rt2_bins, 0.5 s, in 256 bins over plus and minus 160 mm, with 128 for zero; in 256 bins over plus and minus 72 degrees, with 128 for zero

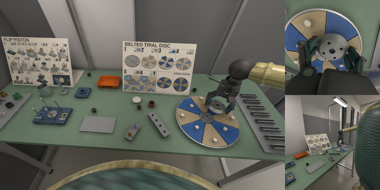R 651 -230 64, 1 -1 -100, -30 -95 0, 90. Base. Head 17 47. Camera 127 22 602, 66 20 -73, 29 -96 0

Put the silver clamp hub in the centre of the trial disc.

0 88 155 117 127 128 121 84 128 128 128 128 128
